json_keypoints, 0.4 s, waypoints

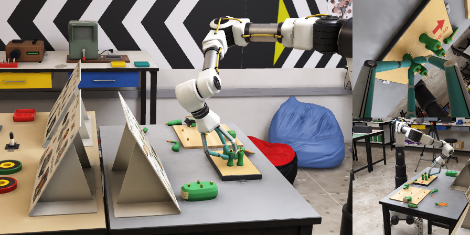R 292 -375 56, -55 13 -82, -79 22 56, 11, tips 0 -6 195, 13 5 198, -13 8 199. Base. Camera 1507 823 709, -60 -74 -29, -78 62 3
{"arm": {"points": [358.0, -390.2, 154.9, 304.2, -378.5, 47.2, 279.6, -371.6, 64.6], "thumb": [0.0, -6.4, 194.9], "index": [12.9, 5.3, 198.5], "middle": [-13.2, 7.5, 198.7]}, "base": [0.0, 0.0, 0.000]}

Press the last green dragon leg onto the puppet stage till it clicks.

{"arm": {"points": [358.9, -390.4, 155.0, 307.1, -379.2, 45.8, 278.2, -371.1, 66.4], "thumb": [0.0, -9.1, 195.2], "index": [15.7, 6.6, 198.5], "middle": [-15.9, 8.9, 198.7]}, "base": [-0.1, 0.0, 0.000]}
